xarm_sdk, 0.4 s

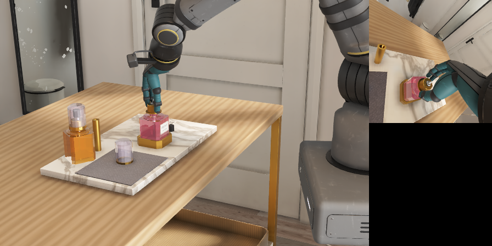R 487 -141 924, -1 1 -100, 39 -92 -1, 37, tips 12 15 104, 20 64 105, 6 64 105. Camera 303 1022 1298, 9 -94 -33, -100 -9 -2
arm.set_servo_cartesian([486.6, -140.8, 924.1, -179.3, 0.3, 23.0])
arm.set_gripper_position(386)
arm.move_thumb(12.4, 14.8, 104.3)
arm.move_index(20.2, 63.5, 105.0)
arm.move_middle(5.6, 64.5, 105.5)

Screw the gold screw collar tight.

arm.set_servo_cartesian([486.3, -139.1, 923.2, -179.6, 0.1, 67.6])
arm.set_gripper_position(393)
arm.move_thumb(12.6, 14.0, 104.4)
arm.move_index(20.2, 63.6, 105.0)
arm.move_middle(5.6, 64.5, 105.4)
